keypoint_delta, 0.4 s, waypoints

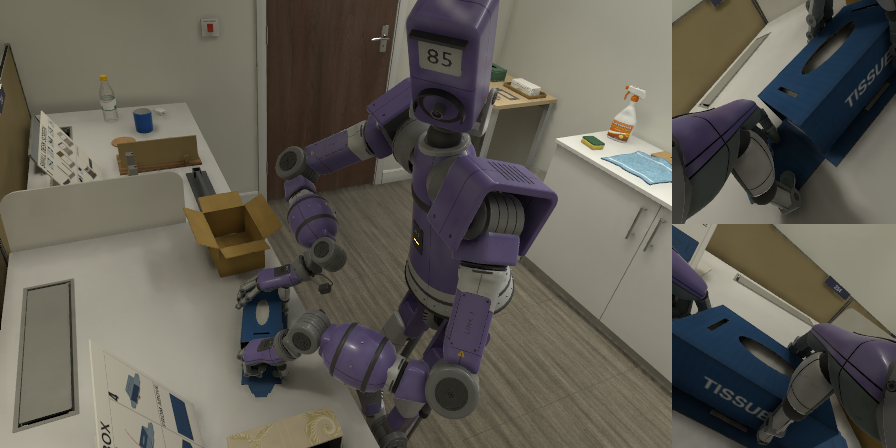R -112 892 888, -27 96 -2, -96 -28 -9, 96, tips 15 -9 124, 21 107 124, 4 102 126, -12 102 122. L -93 936 724, -1 100 1, 97 1 -26, 27, tips 16 -18 107, 16 -76 107, 6 -43 74, -10 -40 66. Base. Camera 1769, 4 57 82, 100 -8 0

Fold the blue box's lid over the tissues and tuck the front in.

R500506501487496498513504501t498514503i499485504m500494500r500496501 L501508499507499498498500501t499501500i500499501m500500500r500499500 B500500500
